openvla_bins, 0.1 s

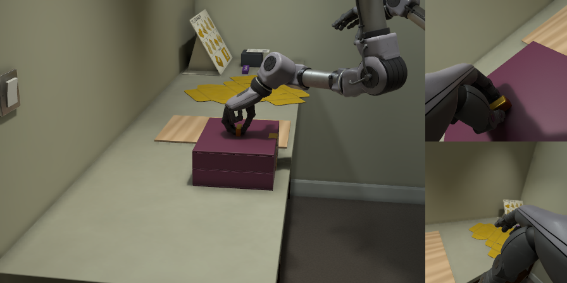R 460 -373 2086, -56 76 33, -44 -61 66, 96, tips 15 -12 123, 26 105 124, 5 106 125, -16 106 122, -40 102 103. L 76 -34 1767, -2 94 35, 98 8 -16, 8, tips 15 -35 123, 21 -58 124, 5 -58 123, -12 -43 56, -28 -40 50. Base. Camera 676, 0 -94 -33

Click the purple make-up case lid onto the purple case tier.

128 128 128 128 128 128 255 128 128 128 128 128 128 128 128 128 128 128 128 128 128 128 128 125 127 128 128 128 0 128 128 128 128 128 128 128 128 128 128 128 128 128 128 128 128 128 128
